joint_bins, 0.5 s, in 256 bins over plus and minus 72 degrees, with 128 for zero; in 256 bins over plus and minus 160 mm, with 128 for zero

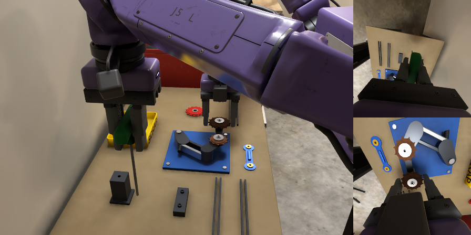R joints 149 27 38 132 -38 -60 3, 354 -123 64, -1 0 -100, 98 -18 -1, 59. L joints 119 38 78 82 -25 -124 -13, 543 192 232, 0 0 -100, 98 -18 0, 21. Torso joints 691. Base. Camera 479 593 506, -2 -86 -51, -100 4 -3

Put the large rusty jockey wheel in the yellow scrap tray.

129 129 129 127 131 126 127 133 128 128 128 128 128 128 128 0 128 128 128 128
